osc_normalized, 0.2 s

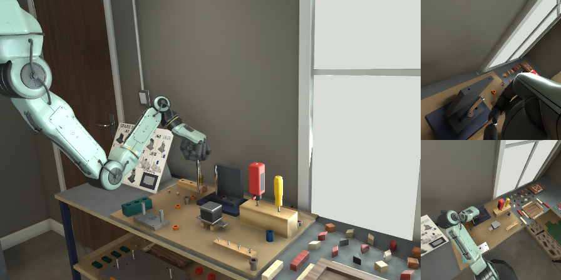R 659 22 197, 3 -3 -100, 50 -87 4, 0, tips 22 42 128, 25 67 130, 8 54 76, -13 51 67. Base. Camera -171 -1035 641, 63 74 -26, 75 -66 -6

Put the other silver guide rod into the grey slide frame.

[0.129, -0.260, -0.003, -0.016, -0.008, -0.059, 1.00, 0.000, 0.000, 0.000, 0.000, 0.000, 0.000, 0.000, 0.000, 0.000, 0.000, 0.000, 0.000, 0.000, 0.000, 0.000]
